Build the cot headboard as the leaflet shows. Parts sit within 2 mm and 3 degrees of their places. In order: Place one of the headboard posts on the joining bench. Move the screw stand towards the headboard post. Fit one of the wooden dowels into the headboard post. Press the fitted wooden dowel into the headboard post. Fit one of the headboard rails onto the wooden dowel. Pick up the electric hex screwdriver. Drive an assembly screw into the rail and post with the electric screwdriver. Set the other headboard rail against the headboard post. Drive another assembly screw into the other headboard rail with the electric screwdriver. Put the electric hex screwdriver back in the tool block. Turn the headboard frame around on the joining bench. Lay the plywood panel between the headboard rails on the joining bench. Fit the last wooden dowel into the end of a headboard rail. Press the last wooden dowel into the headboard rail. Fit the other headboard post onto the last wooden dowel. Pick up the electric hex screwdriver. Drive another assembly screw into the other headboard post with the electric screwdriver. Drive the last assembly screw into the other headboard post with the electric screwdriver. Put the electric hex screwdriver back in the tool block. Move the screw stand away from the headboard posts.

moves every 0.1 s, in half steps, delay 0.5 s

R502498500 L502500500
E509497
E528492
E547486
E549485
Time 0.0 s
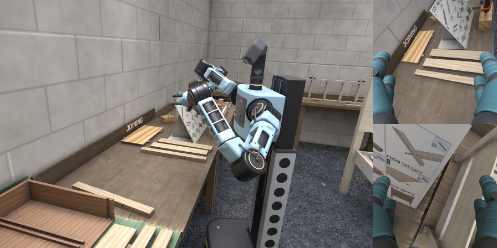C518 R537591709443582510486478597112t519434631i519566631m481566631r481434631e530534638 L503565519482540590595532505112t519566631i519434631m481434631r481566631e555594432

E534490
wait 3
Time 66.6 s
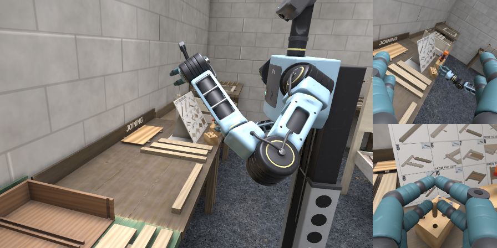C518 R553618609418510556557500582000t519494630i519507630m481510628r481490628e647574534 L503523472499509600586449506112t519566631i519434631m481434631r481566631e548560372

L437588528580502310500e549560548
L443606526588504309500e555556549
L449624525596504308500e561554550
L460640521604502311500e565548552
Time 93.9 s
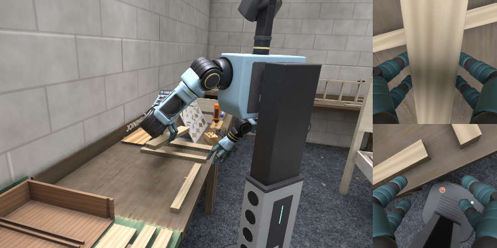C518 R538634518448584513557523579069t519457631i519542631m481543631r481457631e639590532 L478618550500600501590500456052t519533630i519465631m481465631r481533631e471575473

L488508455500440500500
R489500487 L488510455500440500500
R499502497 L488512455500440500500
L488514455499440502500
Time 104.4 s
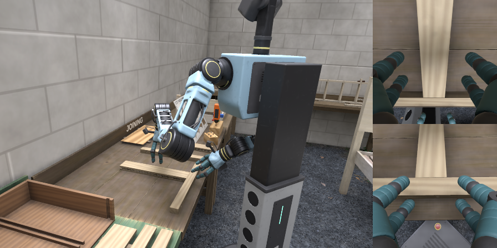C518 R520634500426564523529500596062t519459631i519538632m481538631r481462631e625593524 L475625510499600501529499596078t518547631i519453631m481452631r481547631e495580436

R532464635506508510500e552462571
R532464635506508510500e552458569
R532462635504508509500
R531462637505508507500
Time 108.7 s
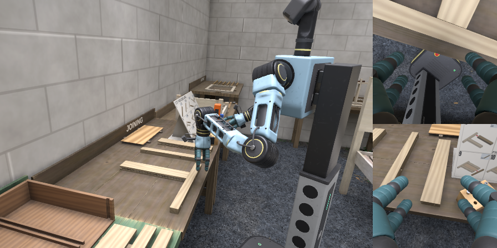C518 R557610583413547512513498599067t519458631i519541632m481542631r481458631e676567602 L521624492500600500498500600078t518547631i519453631m481452631r481547631e562580428

R507492540496506496500e519502491
R514486558493508496500e529500487
R519478575490510496500e536498483
R527470593492510497500e543496478
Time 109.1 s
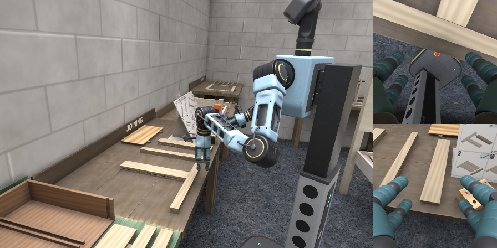C518 R558610584412547512513498599067t519458631i519541632m481542631r481458631e676567602 L521623493499600500498500600078t518547631i519453631m481452631r481547631e562580428

R536458604492510500500e549494476
R545444614493510504500e556490475
R554430620496510510500e557484473
R561416622500510514500e557480473
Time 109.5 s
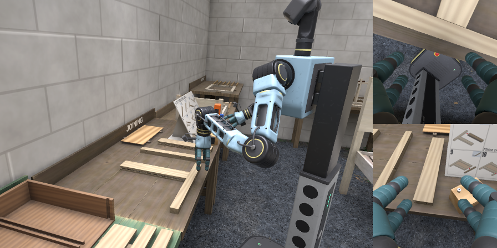C518 R559608592414550514517502599067t519458631i519541632m481542631r481458631e680567600 L521623492500600500498500600078t518547631i519453631m481452631r481547631e562580428

R565402620504510518500e554476473
R565392612508510520500e553474474
R564388602512508522500e546474476
R560390589515508522500e540474478
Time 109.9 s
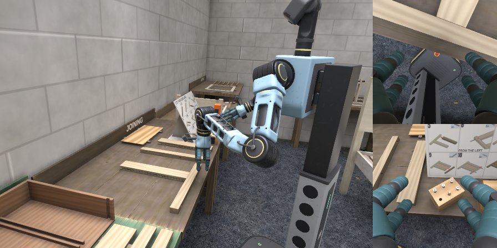C518 R565602608415550515521506598067t519458631i519541632m481542631r481458631e686565598 L521624492500600500498500600078t518547631i519453631m481452631r481547631e562580428

R553396574516506520500e534476481
R545412556515506516500
R533432538512504513500
R521456522
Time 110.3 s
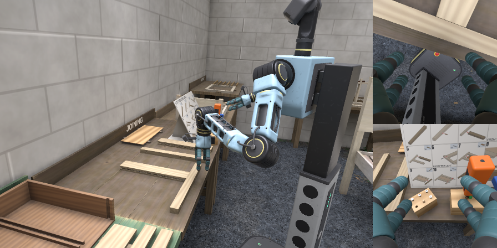C518 R575587627412542520525507597067t519458631i519541632m481542631r481458631e696561594 L521623493500600500498500600078t518547631i519453631m481452631r481547631e562580429

R510476510506502506500
hold
R503496500
hold
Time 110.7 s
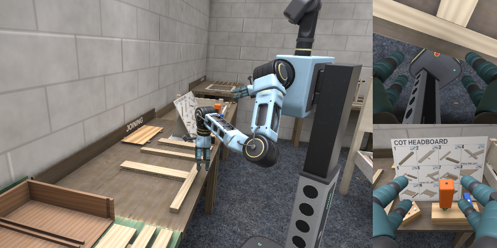C518 R584569639408530526528501596067t519458631i519541632m481542631r481458631e702556591 L521623493500600500498500600078t518547631i519453631m481452631r481547631e562580429

hold
R493538504
R486576511
R481606518
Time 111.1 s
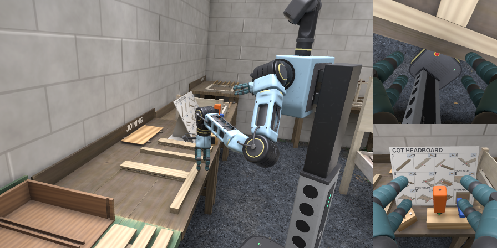C518 R585566641408527527528500596067t519458631i519541632m481542631r481458631e703555590 L521623493500600500498500600078t518547631i519453631m481452631r481547631e562580429

R481618521
R481622521
R483624519
R480624516
R480616514
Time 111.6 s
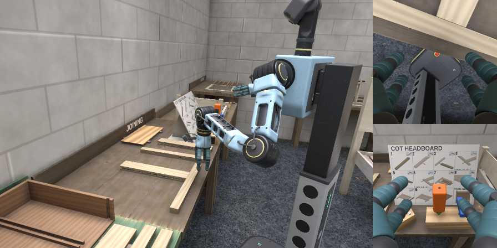C518 R583573642408527527528500596067t519458631i519541632m481542631r481458631e701557592 L521623492499600500498500600078t518547631i519453631m481452631r481547631e562580429

R483584508
hold
R497518500
hold
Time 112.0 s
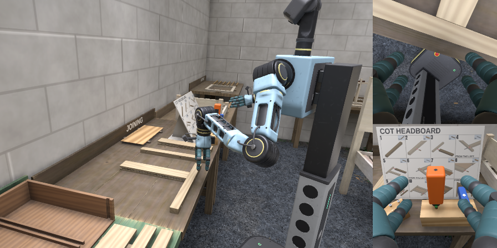C518 R580593646408527528529500596067t519458631i519541632m481542631r481458631e692570588 L521623493499600500498500600078t518547631i519453631m481452631r481547631e562580429

hold
hold
R472498505t500505500i500493500m500493500r500508500
R445498511t500520497i500470494m500470494r500531494
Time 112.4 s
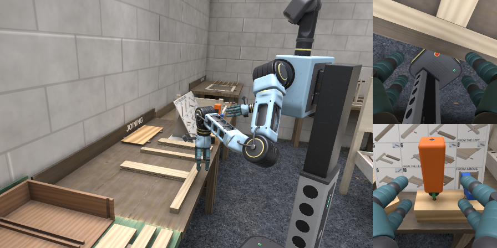C518 R577606648408527527528500596067t519458631i519541632m481542631r481458631e685577584 L521623493500600500498500600078t518547631i519453631m481452631r481547631e562580429

R427498517t500509499i500486498m500486498r500515498
R427498517t500497500i500505500m500505500r500495500
R433498517
R440498515
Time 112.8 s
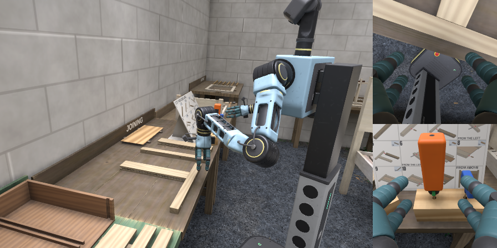C518 R577607648408527527529500596067t519458631i519541632m481542631r481458631e684578584 L521623493500600500498500600078t518547631i519453631m481452631r481547631e562580429

R459498512
Rm500502500
hold
hold
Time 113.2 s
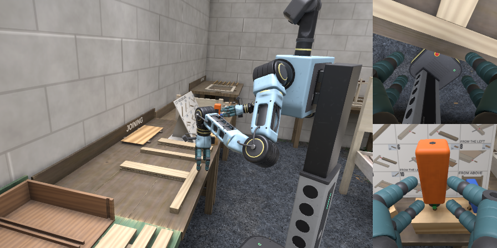C518 R566607651408527527529500596048t519466631i519529630m481530630r481471630e675579589 L521624493500600500498500600078t518547631i519453631m481452631r481547631e562580428

hold
R501498499t500506500i500494500m500494500r500506500
Rt500512500i500488500m500488500r500512500
Rt500512500m500488500r500512500
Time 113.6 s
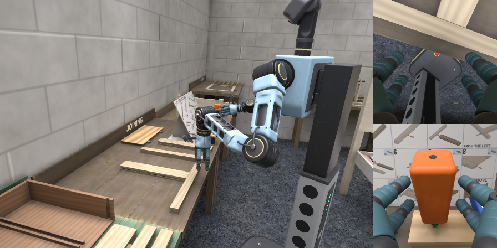C518 R560607653408527527528500596061t519461631i519538631m481539631r481462631e670579591 L521623493500600500498500600078t518547631i519453631m481452631r481547631e562580428

Rt500512500i500488500m500488500r500512500
Rt500504499i500494499m500494499r500506499
Rt500518494i500472489m500472490r500527490
Rt500533484i500451471m500452471r500547472
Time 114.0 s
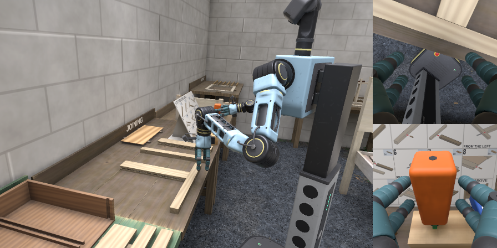C518 R559607653408527527529500596057t519464631i519537631m481537631r481464631e670579591 L521623492500600500498500600078t518547631i519453631m481452631r481547631e562580428

Rt500541475i500444454m500444454r500555455
Ri500445455m500445455r500554456
Rt500539477r500553457
R501494499
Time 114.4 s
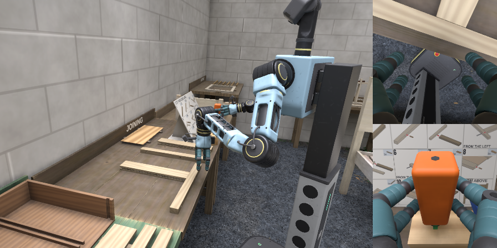C518 R559607653408527527529500596038t519473631i519528632m481528631r481473631e670579591 L521623493500600500498500600078t518547631i519453631m481452631r481547631e562580428

R501480499
R501462499
R503446497e525472529
R503438497
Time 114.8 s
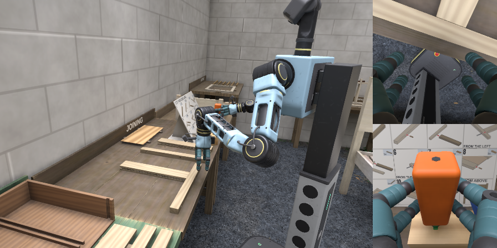C518 R559607653408527528529500596034t519476630i519526631m481526631r481476630e670579591 L521623493500600500498500600078t518547631i519453631m481452631r481547631e562580428

R502436496500500500500
R500434497
R500426497
R501420499
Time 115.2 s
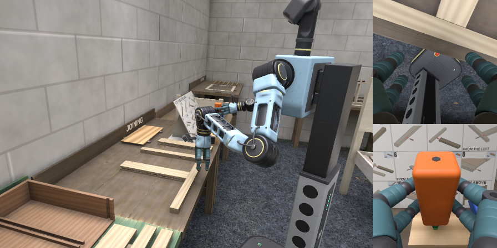C518 R559604653408528527529500596034t519476630i519526631m481526631r481476630e671578592 L521623493500600500498500600078t518547631i519453631m481452631r481547631e562580428

R501436499
hold
hold
hold
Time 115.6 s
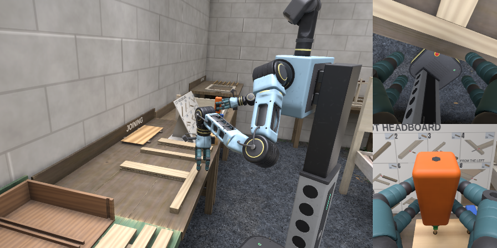C518 R559594653408528528529500596034t519476630i519526631m481526631r481476630e675573596 L521623493500600500498500600078t518547631i519453631m481452631r481547631e562580428

hold
hold
hold
hold
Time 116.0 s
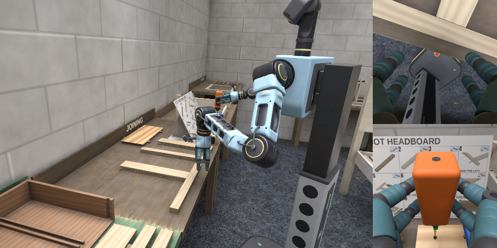C518 R559585653408528528529500596034t519476630i519526631m481526631r481476630e676571598 L521623493500600500498500600078t518547631i519453631m481452631r481547631e562580428

R502496496
hold
hold
R502496496
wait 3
R488490459497494489500 L533502521513522496500t500488500i500512500m500512500r500488500
R475482419498490477500 L564506544526542492500
R466476389499494473500 L588508560537558490500t500488500i500512500m500512500r500488500
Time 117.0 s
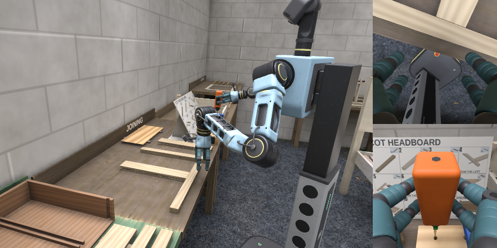C518 R559584653408528528529500596034t519476630i519526631m481526631r481476630e676571598 L521623493500600500498500600078t518547631i519453631m481452631r481547631e562580428

R466474377502502476500 L596508566541566488500t500488500i500512500m500512500r500488500
R464476375503514483500 L600508570544568488500t500488500i500512500m500512500r500488500e515490483
R464476375506526492500 L600506573546568490500t500488500i500512500m500512500r500488500
R464476377507538504500 L594504576547566491500t500489500i500512500m500512500r500488500
R465476382508546517500 L591502579548566493500t500495500i500506500m500505500r500495500
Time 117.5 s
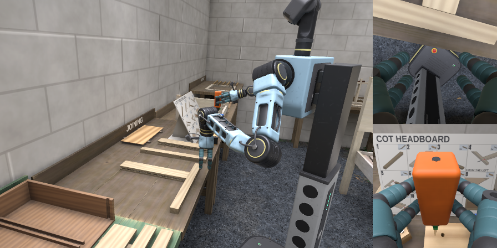C518 R556583643410536524525498597034t519476630i519526631m481526631r481476630e675572598 L529624498504599510515490598057t518536631i519463631m481463631r481537631e565579427

R470488393506548524500 L584498583552564497500t500496500i500506500m500505500r500495500
R477504409504544527500 L578496585555562500500t500496498i500507498m500506498r500494498
R485532437502530520500 L568492589559558504500t500485494i500522491m500522491r500477491
R492552463501516513500 L560488595562554507500t500494498i500509497m500508497r500491497
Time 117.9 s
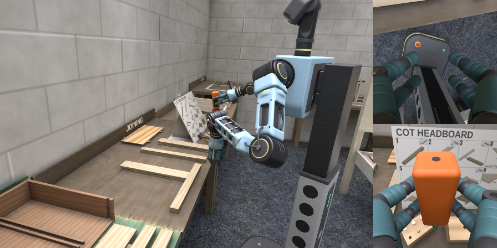C518 R550580623416542534535494593034t519476630i519526631m481526631r481476630e666583587 L545626511517594529549466581030t518522631i519475631m481475631r481524631e567578425

R499548484 L548484600566548512500t500488495i500519491m500519492r500481492
R503530494501502501500 L538482604569544514500t500509503i500490504m500491504r500510504
R503512497 L523482608570538519500m500490505
L506482613572534523500t500509504
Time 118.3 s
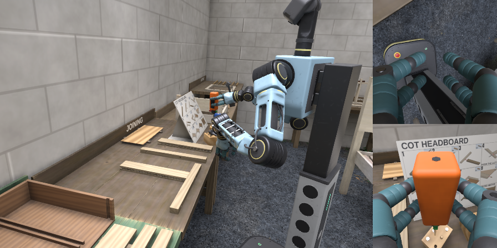C518 R546580609422532554556497583034t519476630i519526631m481526631r481476630e659591567 L556625523529585544569449551019t518517630i519482631m481481630r481519630e567579426

L483484618573528524500
Rt500538479i500445454m500445454 L463486624573522527500i500497501
L443488623570514530500
L430490621566508531500
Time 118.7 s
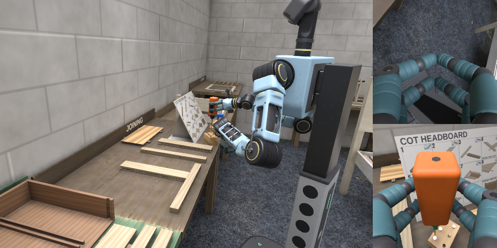C518 R545586607423528558560499580034t519476630i519526631m481526631r481476630e658593556 L564623540539568562581443511003t518512628i519492627m481491627r481509628e565583431

L419492618563502531500
L412496617561498530500
L414500615557496528500
L422504613553496527500
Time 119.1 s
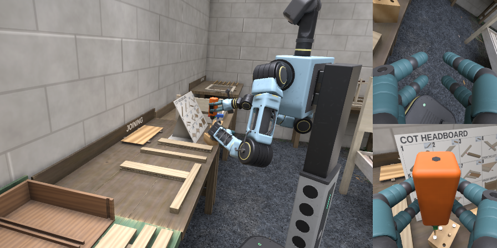C518 R545587606423529558560498580034t519476630i519526631m481526631r481476630e658593556 L562620559544545578587457476019t518518631i519483631m481483631r481517631e562587442

L453516605538496519500
L485526592524496513500
L504524562
hold
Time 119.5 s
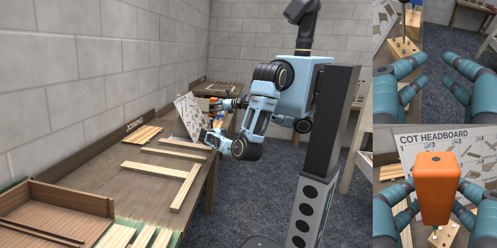C518 R545587606423529558560498580034t519476630i519526631m481526631r481476630e658593556 L549619578540523589591482463019t518518631i519482631m481482631r481518631e560591459

hold
hold
hold
hold
